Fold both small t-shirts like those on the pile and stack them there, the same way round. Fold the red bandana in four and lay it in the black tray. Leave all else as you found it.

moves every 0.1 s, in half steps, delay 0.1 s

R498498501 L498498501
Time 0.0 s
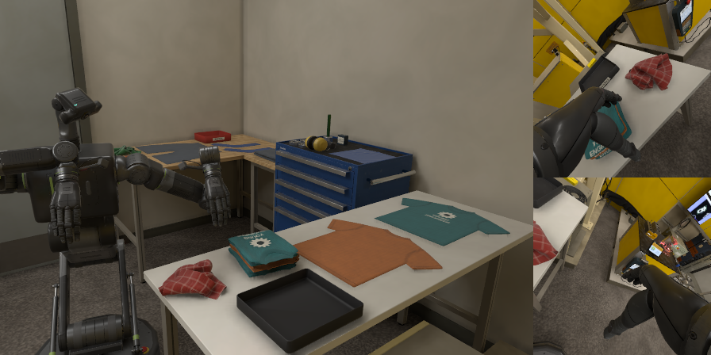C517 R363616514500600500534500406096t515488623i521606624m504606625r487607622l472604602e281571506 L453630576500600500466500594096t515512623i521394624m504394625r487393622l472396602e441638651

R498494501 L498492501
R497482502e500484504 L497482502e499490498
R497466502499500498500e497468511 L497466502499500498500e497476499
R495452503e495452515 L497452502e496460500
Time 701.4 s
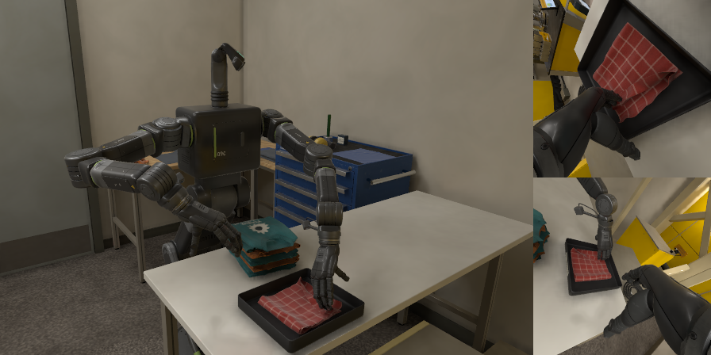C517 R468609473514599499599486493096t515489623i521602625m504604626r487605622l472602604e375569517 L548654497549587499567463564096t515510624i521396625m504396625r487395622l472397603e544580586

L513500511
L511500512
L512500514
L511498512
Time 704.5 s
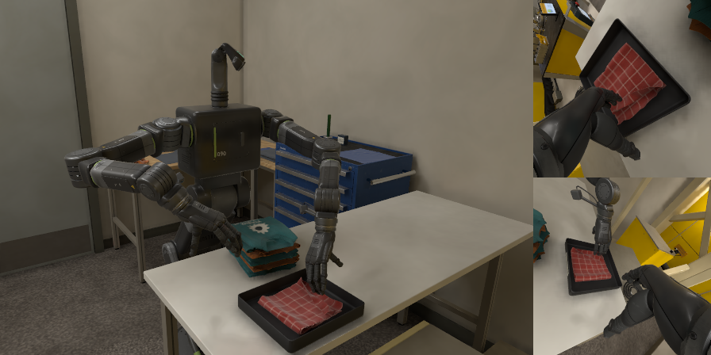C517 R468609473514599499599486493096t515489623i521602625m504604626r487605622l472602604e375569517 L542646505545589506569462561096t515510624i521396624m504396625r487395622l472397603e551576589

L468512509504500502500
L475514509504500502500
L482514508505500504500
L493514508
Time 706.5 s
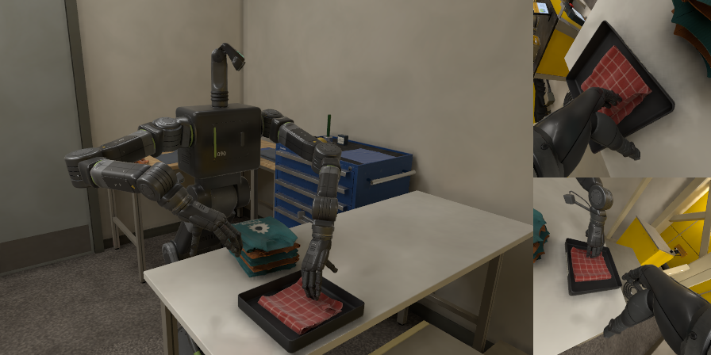C517 R468609473514599499599486493096t515489623i521602625m504604626r487605622l472602604e375569517 L542654510542590509570462560096t515510624i521396624m504396625r487395622l472397603e553580592

L512496505
L512496505
L513496502
L513498502499500498500
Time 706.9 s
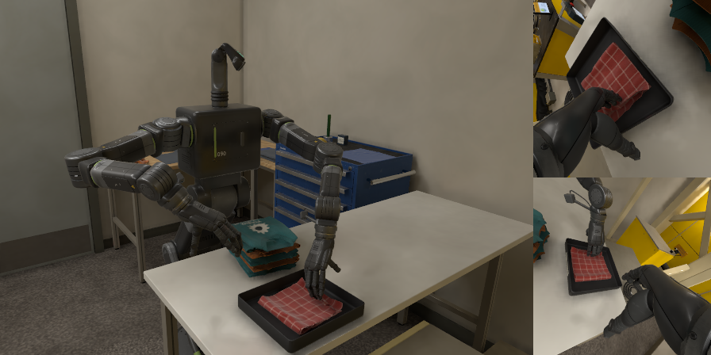C517 R468609473514599499599486493096t515489623i521602625m504604626r487605622l472602604e375569517 L544653510542590508570462560096t515510624i521396624m504396625r487395622l472397603e554580593

L513498502
hold
hold
hold
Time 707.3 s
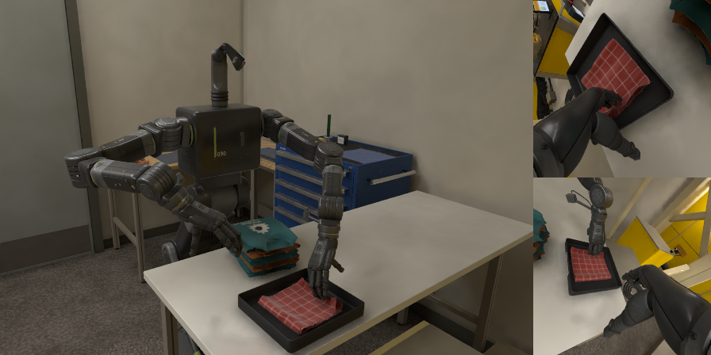C517 R468609473514599499599486493096t515489623i521602625m504604626r487605622l472602604e375569517 L546653510543590508570462560096t515510624i521396624m504396625r487395622l472397603e554580593

hold
hold
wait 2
L502482503498500501500
L502466503498500504500
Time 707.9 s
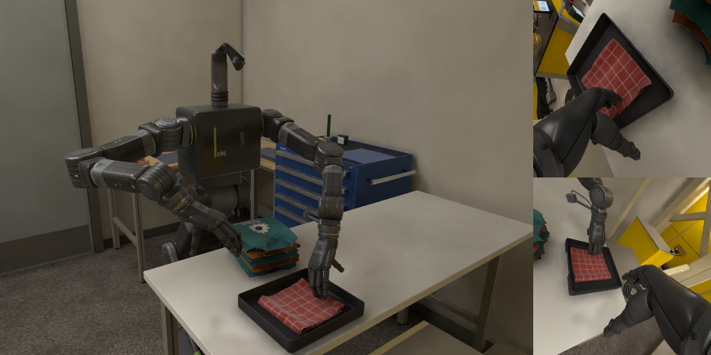C517 R468609473514599499599486493096t515489623i521602625m504604626r487605622l472602604e375569517 L546653510543590508570462560096t515510624i521396624m504396625r487395622l472397603e555580593

L505456504499500505500
L506458506499500505500
L507458505499502505500e515476510
L508460507499500505500
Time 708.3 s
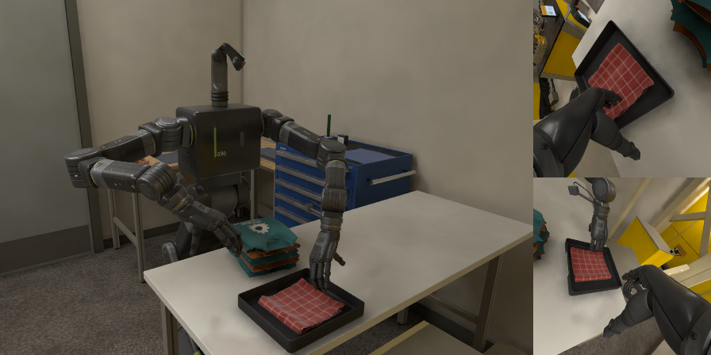C517 R468609473514599499599486493096t515489623i521602625m504604626r487605622l472602604e375569517 L547647511540591506571464561096t515510624i521396624m504396625r487395622l472397603e557577595

L512460509498496508500
L513462511498490513500
L518462515497486515500
L520462519497486515500
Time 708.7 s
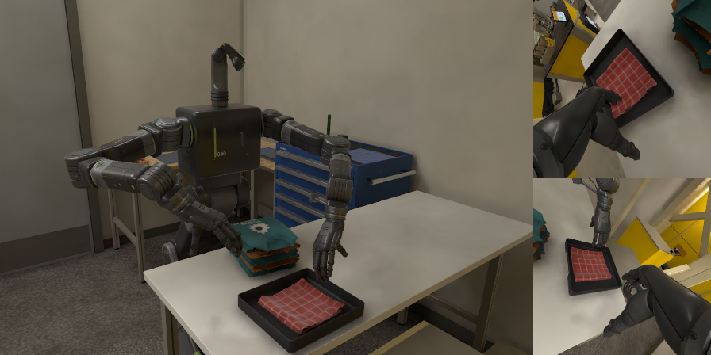C517 R468609473514599499599486493096t515489623i521602625m504604626r487605622l472602604e375569517 L549638512533594506571470564096t515510624i521396624m504396625r487395622l472397603e563573599

L526464525499486514500
L527464526499486514500
L529466530499486514500
L530466531497486515500
